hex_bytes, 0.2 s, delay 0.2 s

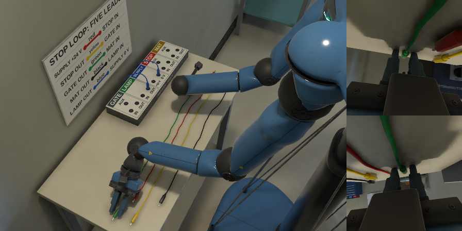R 109 1138 1067, 33 67 67, -89 0 45, 21. L -181 1138 490, -33 67 -66, 90 0 -45, 21. Base. Camera 1156, 0 79 62, 100 -1 0

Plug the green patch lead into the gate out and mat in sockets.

7FE7FC802800800800FFF800800800800800800F71800800800
